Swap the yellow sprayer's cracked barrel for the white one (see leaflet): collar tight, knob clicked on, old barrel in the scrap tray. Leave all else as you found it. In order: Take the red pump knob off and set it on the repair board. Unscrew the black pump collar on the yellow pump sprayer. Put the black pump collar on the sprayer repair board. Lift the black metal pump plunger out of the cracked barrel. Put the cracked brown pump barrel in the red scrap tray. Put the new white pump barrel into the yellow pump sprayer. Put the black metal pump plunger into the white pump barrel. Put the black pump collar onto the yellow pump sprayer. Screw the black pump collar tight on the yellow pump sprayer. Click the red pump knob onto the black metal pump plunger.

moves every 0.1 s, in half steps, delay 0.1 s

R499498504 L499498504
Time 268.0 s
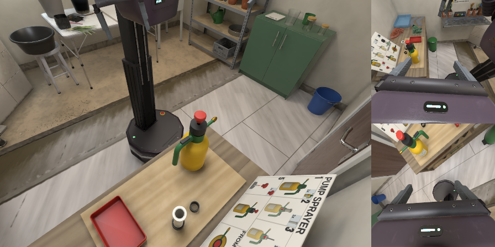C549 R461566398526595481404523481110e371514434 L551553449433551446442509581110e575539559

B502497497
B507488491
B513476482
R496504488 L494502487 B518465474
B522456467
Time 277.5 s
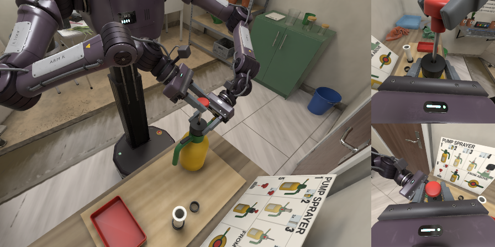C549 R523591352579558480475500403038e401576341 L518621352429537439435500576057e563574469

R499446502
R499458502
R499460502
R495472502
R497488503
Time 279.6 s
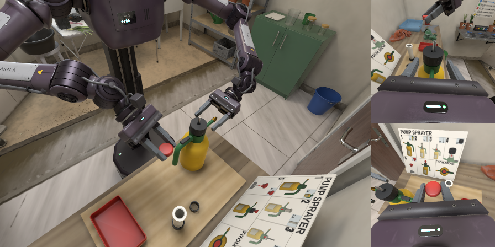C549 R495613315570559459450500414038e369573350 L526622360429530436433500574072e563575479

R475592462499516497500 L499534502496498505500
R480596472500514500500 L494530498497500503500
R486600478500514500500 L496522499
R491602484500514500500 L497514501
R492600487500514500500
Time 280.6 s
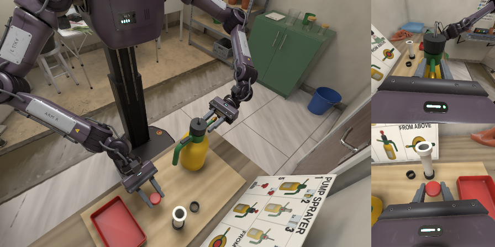C549 R488664302558559444430500428038e378592357 L526630360429525434432500573034e562579477

R499544504
R499532502
R499522502
R497510501
hold
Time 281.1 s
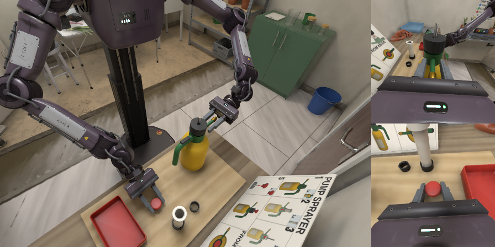C549 R488675302558558443430500428038e382597359 L526630360429525434432500573034e562579477

R499498502
hold
R499498502
hold
R499498502500500500532 L499498502500500500466
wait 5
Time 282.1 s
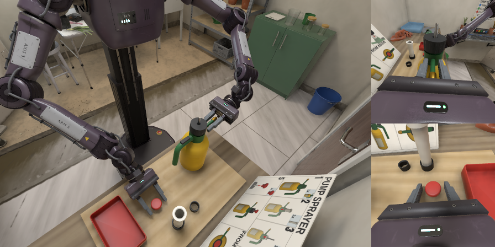C549 R488676302558559443430500428069e383597359 L527630360429525434432500573016e562579477

hold
hold
Re508494490
Re512482477
Re514474471
Re516474472
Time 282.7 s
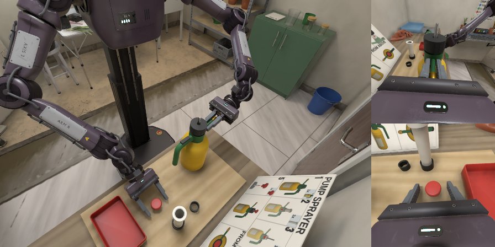C549 R488676302558559443430500428070e383595357 L527630360429525434432500573016e562579477

Re518474472
Re520474473
Re522474474
Re523474476
R499498502e525474477
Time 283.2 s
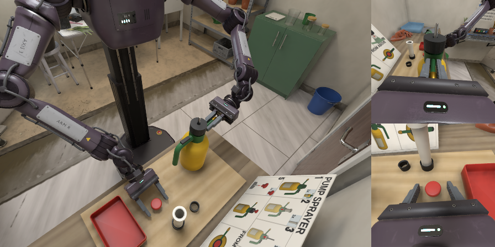C549 R488676302558559443430500428070e388585348 L527630360429525434432500573016e562579477

Re527474478
Re529474478
R499492502502502501500e521476482
R497478501506506502500e504478489
R495460502510512501500e488476492
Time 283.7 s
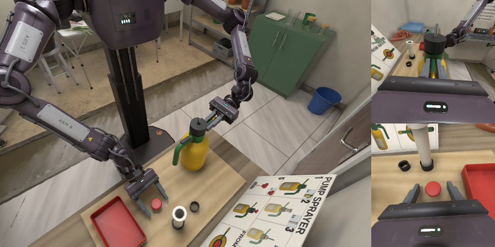C549 R488675302558559443430500429070e393579344 L527630360429525434432500573016e562579477

R496440505516520502500
R500424506520524503500
R504416512522526504500
R509416518522526504500
R513416524522526504500
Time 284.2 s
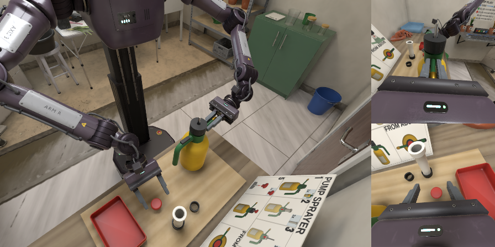C549 R488656304544570444416510446070e387570341 L527630360429525434432500573016e562579477

R515416529522528504500
R517416531524528504500
R517416531524526504500e569488486
R516416533523528506500e581470480
R518418534523528506500e587456482
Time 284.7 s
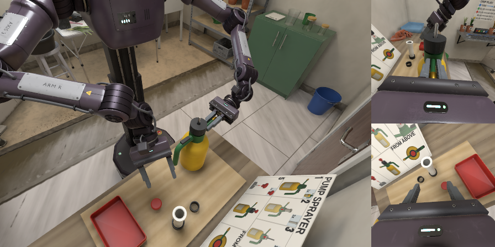C549 R492636311530581450406516469070e395568339 L527630360429525434432500573016e562579477

R519424536521528505500e584438485
R521430541522526504500e578402489
R525436545524526504500e575382497
R526442547524528504500e571388510
R527450550523528506500e571408521
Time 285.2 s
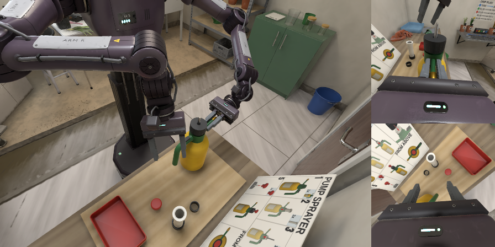C549 R499614322515592464401516500070e419540336 L527630360429525434432500573016e562578477

R529458555523528506500e569430526
R536468559522528504500e566448530
R539480563523526502500e565462531
R540488567525526502500e564468535
R542492568522526504500e563476537
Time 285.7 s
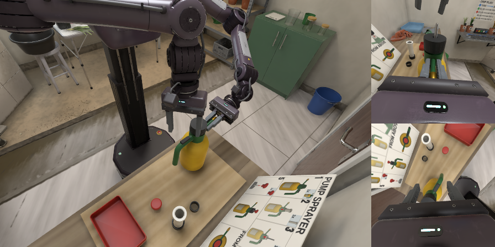C549 R508606336505598481404510526070e432527342 L527630360429525434432500573016e562579477

R544500568520524503500e563484539
R538504560518522502500e552486538
R525504543513516500500e537488528
R514502526508508501500e524490521
R504500512e514494514
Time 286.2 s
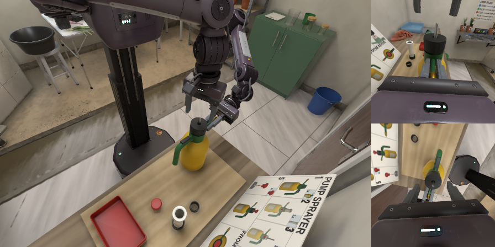C549 R520606353500600498412501548070e447521353 L527630360429525434432500573016e562579477

Re506496506
R495500502
R495500502500502500500
hold
hold
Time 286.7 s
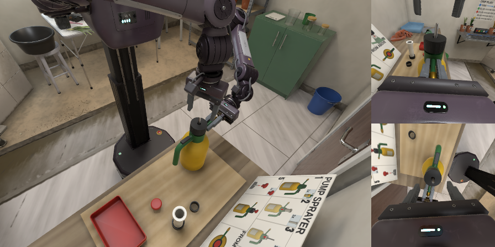C549 R520606354499600500413500549070e447520353 L527630360429525434432500573016e562578477

hold
hold
R494500500
L496498501
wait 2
R496518501501500498496e505502504
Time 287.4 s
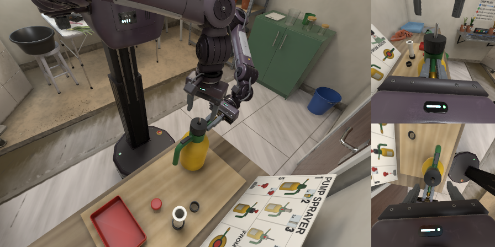C549 R520606354499600500413500549070e447520353 L527630360429525434432500573016e562578477

R496538501e509504505
R496552499
R496562499
R496556499
R496540499
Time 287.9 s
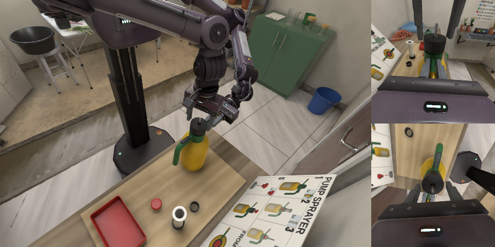C549 R520620354500600500413500549066e449524353 L527630360429526434432500573016e562579477

R496520501
hold
hold
R497498501500498500478
hold
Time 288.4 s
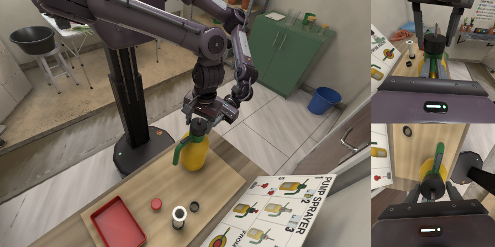C549 R520624354500600500413500549066e449527352 L527630360429526434432500573016e562579477

hold
hold
hold
hold
R496498501500494500500
R496498501500454500500
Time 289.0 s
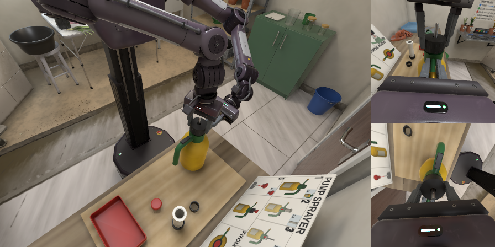C549 R520624354500600500412500548056e449527352 L527630360429526434432500573016e562579477

R496498501500410500500
R497498501500394500500e510474519
R497498501500392500500
R497498501500392500500
R497498501500392500500e508486513
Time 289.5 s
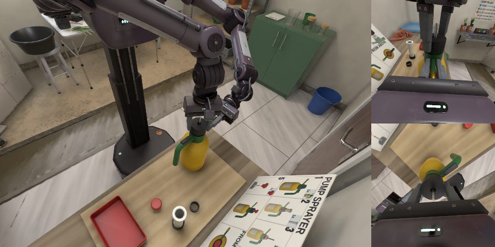C549 R520623354500600500406500465056e451520356 L527630360429525434432500573016e562579477

R497498501501392498500e504496506
R496498501501392498500e504504501
R497498501500392500500e506506502
R497498501500392500500e507502505
R497498501500392500500e507502505
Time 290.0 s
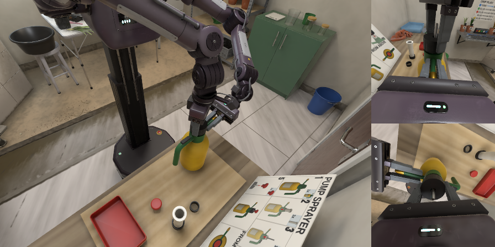C549 R520623353500600500483500401056e451519357 L527630360429525434432500573016e562579477

R497498503500392500500e506504502
R497498503500392500500e504508499
R497498503502392501500e506506502
R497498503502392501500e507504505
R497498503500392500500e507504505
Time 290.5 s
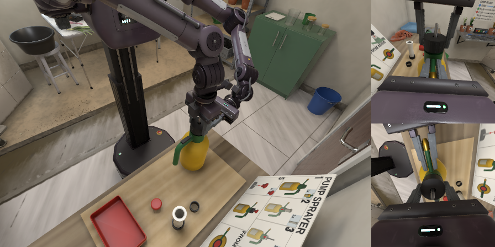C549 R520623353500600500569500428056e451519357 L527630360429525434432500574016e562579477

R497498503500392500500
R497498503500400500500
R497498503500438500500
hold
hold
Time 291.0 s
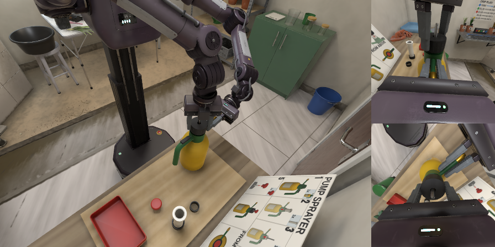C549 R520623353500600500600500509056e452515360 L527630360429525435432500574016e562579477

R497498503500500500500
R497498503500500500514
R497498503500500500510
hold
hold
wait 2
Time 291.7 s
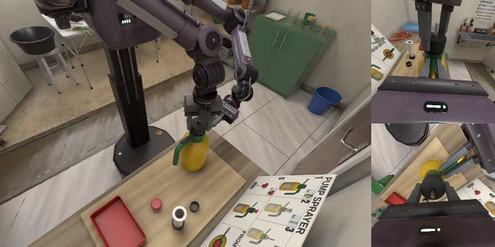C549 R520623354500600500599500510066e452515360 L527630360429525435432500574016e562579477

R496500501500508500500
R496500501500544500500
R496498501500582500500
R496498501500598500500
R496500501500600500500
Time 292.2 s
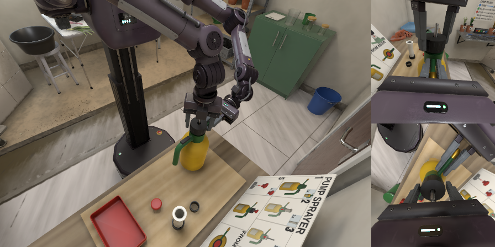C549 R520623354500600500597500477066e451518358 L527630360429525434432500574016e562579477

R496500501500598500500
R496498501500600500500
R496498501500600500500
R496500501500600500500
R497500501498600499500
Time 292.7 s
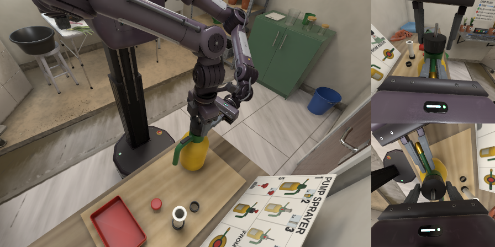C549 R520623354500600501528501404066e449527352 L527630360429525434432500574016e562579477

R497498501498598499500
R495498502500598500500e504512499
R495498502500600500500e506506502
R497498501500600500500e505500504
R496500501500600500500e505500504
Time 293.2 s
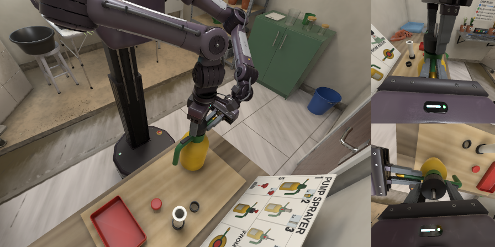C549 R520623354500600500445500417066e449530351 L527630360429525435432500574016e562579477

R496498501500600500500e504506501
R496498501500600500500e505502504
R496498501500600500500
R497498501500598500500e507502505
R497500501500600500500e507500505
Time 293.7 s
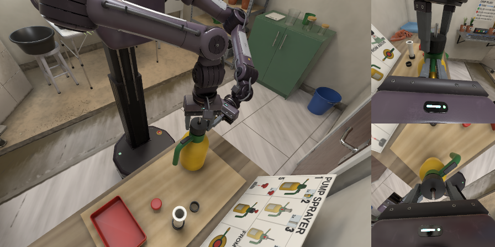C549 R520623354500600500400500498066e448531350 L527630360429525434432500574016e562579477

R497498501498600499500e505500504
R496500501500600500500e505500504
R496498501500600500500e504506501
R496498501500600500500e507500505
R496500501500600500500e507500505
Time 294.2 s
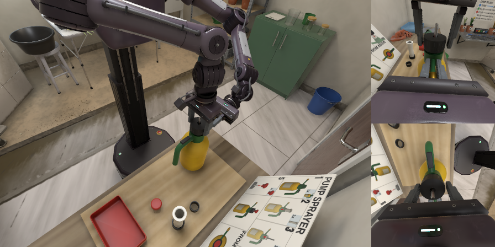C549 R520623354500600500441500581066e449530351 L527630360429525434432500574016e562579477

R496498501500600500500e505500504
R495498502500592500500e507502505
R496498501500556500500
hold
R496500501500502500500
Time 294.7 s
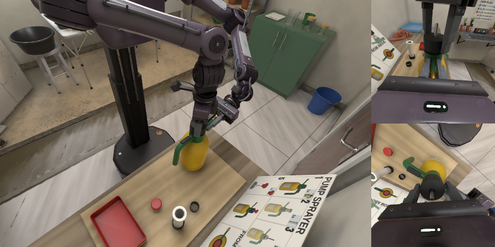C549 R520623354500600500520500598066e449530351 L527630360429525434432500574016e562579477

R497498501500500500478
hold
hold
hold
hold
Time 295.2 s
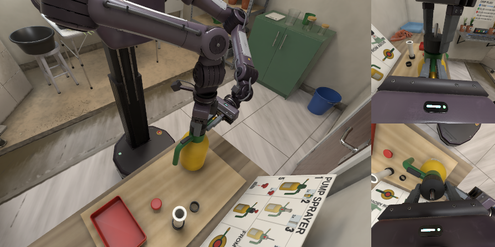C549 R520623354499600500520500598057e449530351 L527630360429525435432500574016e562579477

hold
R497498503501492498500
R497498503501458498500
R497498503500420500500
R496498505500402500500e509474516
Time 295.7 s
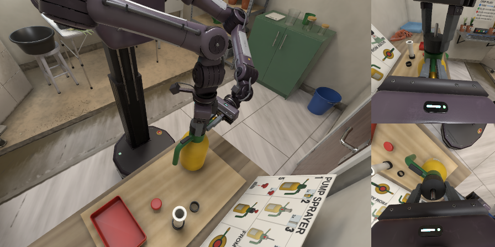C549 R520623353500600500498500600057e449529351 L527630360429526435432500574016e562579477

R496498505501398498500
R497498503501400498500
R497498503502400501500
R497498503502400501500e514474522
R496498505500400500500
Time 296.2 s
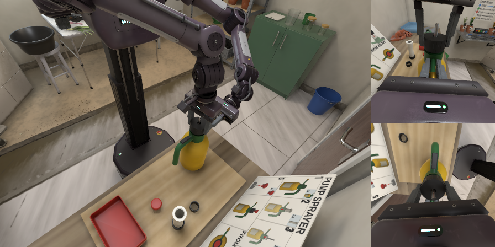C549 R520623353500600500417500556057e450522355 L527630360429525435432500574016e562579477

R496498505500398500500e509490512
R496498505502400501500e506506502
R497498503502400501500e504508499
R497498503502400501500
R495498502502400501500e505502504
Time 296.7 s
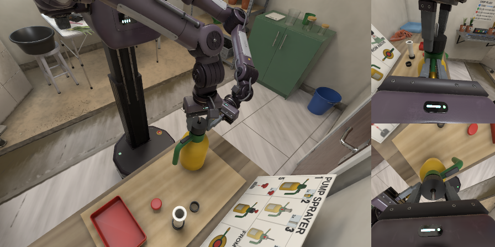C549 R520623354500600500411500455057e451518357 L527630360429525435432500574016e562578477

R496498505500400500500e504510499
R496498505500400500500e506506502
R495498502502400501500e507502505
R495498502502400501500e506506502
R495498502500400500500e506508500
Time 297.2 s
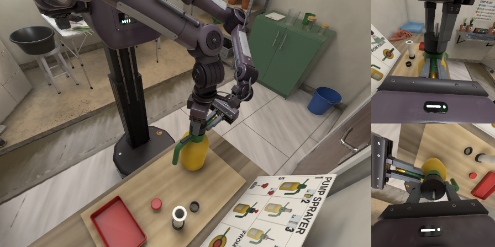C549 R520623354500600500477500403057e451518357 L527630360429525435432500574016e562579477

R495498502500400500500e506506502
R495498502500400500500e507504505
R497498503500400500500e508506503
R497498503500400500500e509502505
R495498502500400500500e509502505
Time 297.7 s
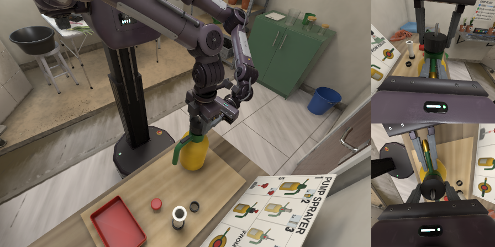C549 R520623354500600500574500432057e451518358 L527630360429525435432500574016e562579477

R495498502500400500500e506506502
R497498501500400500500
R497498501500406500500
R497498503500442500500
hold
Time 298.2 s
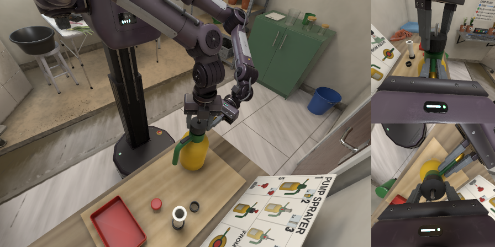C549 R520622354500600500600500506057e452515359 L527630360429525435432500574016e562579477

R497498503500498500500
hold
R496498501500500500514
R495498502500500500509
hold
R497498503500502500500
hold
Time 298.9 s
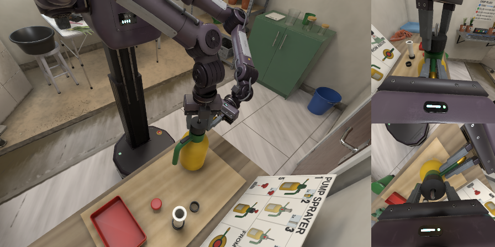C549 R520622354500600500600500510066e452515360 L527630360429525435432500574016e562579477

hold
R496500499500508500500
R496500499500546500500
R496498499500588500500
R496498501500606500500
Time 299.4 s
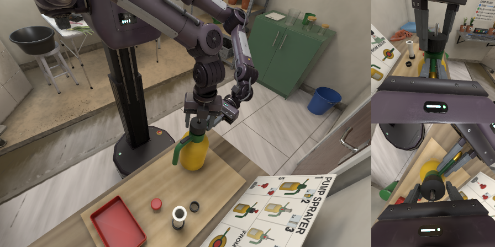C549 R520622354500600500599500485066e452516359 L527630360429525435432500574016e562579477

R496500501500608500500
R496500501500608500500
R496498501498608499500
R496498501498608499500
R497500503500606500500
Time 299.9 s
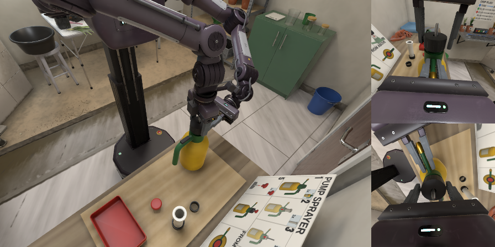C549 R520622354500600500527500404066e449526352 L527630360429525435432500574016e562579477

R497500501500606500500
R496498501500608500500e503516497
R496498501500608500500e502504501
R496498501500608500500e504506501
R496500501500608500500e504506501
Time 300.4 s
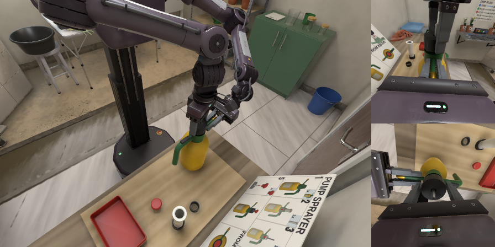C549 R520622354500600500438500421066e449529351 L527630360429525435432500574016e562579477

R497500501498608499500e504506501
R497498501498608499500e505500504
R496498501500608500500e505500504
R496498501500608500500e505502504
R496498501500608500500e505500504
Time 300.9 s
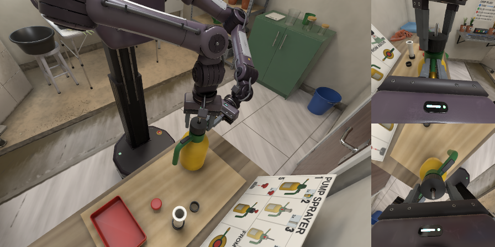C549 R520623354500600500403500524066e448530351 L527630360429525435432500574016e562579477

R497498501500608500500e505502504
R497500503500608500500e505502504
R495500502500608500500e505500504
R496498501500608500500e504506501
R496498501500608500500e504506501
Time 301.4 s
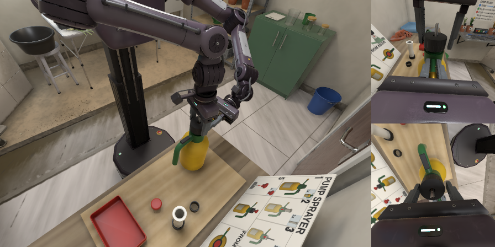C549 R520622354500600500472500596066e449530351 L527630360429525435432500574016e562579477

R496498501500608500500e504506501
R496498501500606500500e505500504
R496500501500600500500
R497498501500562500500
hold
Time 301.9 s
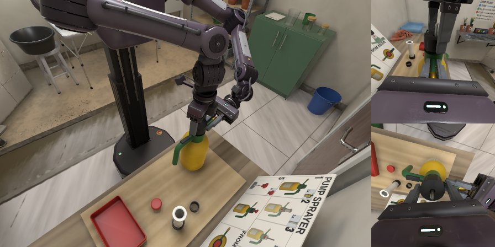C549 R520622354499600500557500582066e449531350 L527630360429525434432500574016e562579477

hold
R496500501501500498478
hold
R496498501
hold
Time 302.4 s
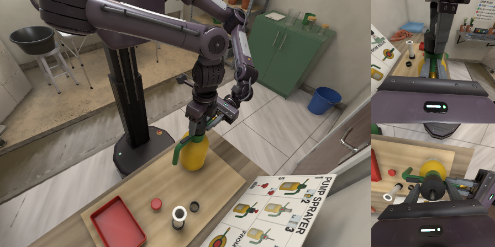C549 R520623354500600500558500582059e448532350 L527630360429525435432500574016e562579477

hold
hold
R497498503500492500500
R497498501500454500500
R497498501500412500500e512476515
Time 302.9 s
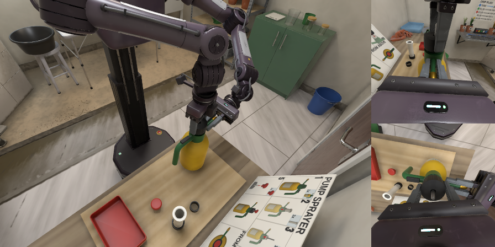C549 R519622354500600500545500590056e448531350 L527630360429525434432500573016e562579477

R497498503500394500500
R497498503500392500500
R499498504500392500500
R499498504500392500500e510470520
R497498503501392498500
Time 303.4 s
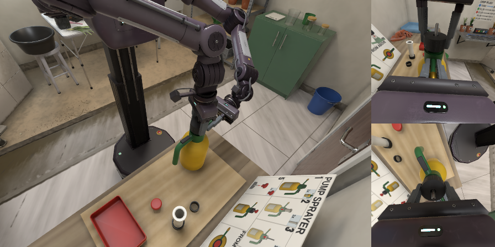C549 R520622354500600500455500590056e449524353 L527630360429525434432500574016e562579477

R496498505501392498500
R496498505500392500500
R498498506500392500500e507496509
R498498506502392501500e504506501
R497498503502390501500e504504501
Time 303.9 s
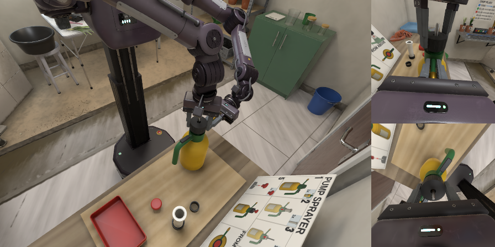C549 R520622354500600499400500496056e451518357 L527630360429525435433500574016e562579477

R497498503503390499500e504506499
R496498505502392501500e504508499
R496498505502392501500
R496498505502392501500e505500504
R494498504502392501500e503508499
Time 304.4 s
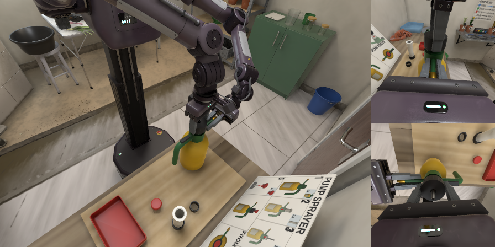C549 R520622354500600499453499412056e451517358 L527630360429525435433500574016e562578477

R495498502502392501500e503508499
R495498502502392501500e503508499
R495498502502392501500e504504501
R495498502502394501500e505502504
R495498502502394501500e506504502
